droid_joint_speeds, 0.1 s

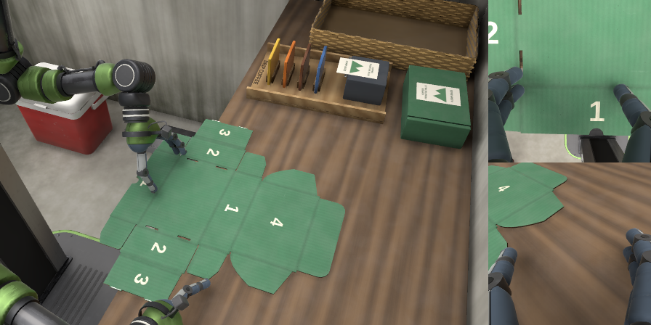R joints 10 17 70 65 -96 13, 639 -122 853, 63 59 -50, 70 -72 4, 126, tips 0 -75 145, 12 74 146, -12 74 147. L joints 8 -23 128 41 -93 75, 380 186 855, 39 2 -92, -9 -99 -6, 110, tips 0 64 146, 12 -63 147, -12 -63 146. Torso joints 628. Base. Camera 810 -442 1687, -23 63 -74, 94 33 0

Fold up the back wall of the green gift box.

[0.01, -0.07, 0.15, 0.01, -0.03, 0.04, 0.00, 0.000, 0.000, 0.000, 0.000, 0.000, 0.000, 0.000, 0.000, 0.000, 0.01, -0.06, 0.07, 0.00, 0.01, -0.02, 0.13, 0.000, 0.000, 0.000, 0.000, 0.000, 0.000, 0.000, 0.000, 0.000, 0.000, 0.015, 0.000, 0.00]
